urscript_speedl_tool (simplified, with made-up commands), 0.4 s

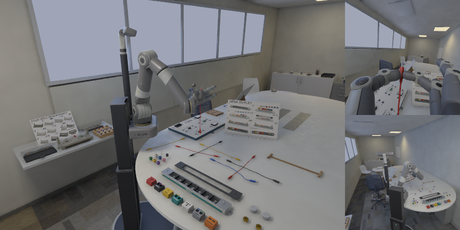R 196 359 1450, 38 -12 91, 92 -6 -39, 4, tips 0 -16 159, 30 94 176, 0 11 161, -30 94 176. Base. Camera 798, -1 35 94, 100 2 0

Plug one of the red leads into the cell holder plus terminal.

speedl(in_tool([-0.037, -0.085, 0.011, 0.28, -0.32, 0.31]), a=5)
rq_move(255)
set_thumb([0.000, 0.012, -0.007])
set_index([0.000, 0.000, 0.000])
set_middle([0.000, -0.015, -0.010])
set_ring([0.000, 0.000, 0.000])
set_base([0.000, 0.000, 0.000])
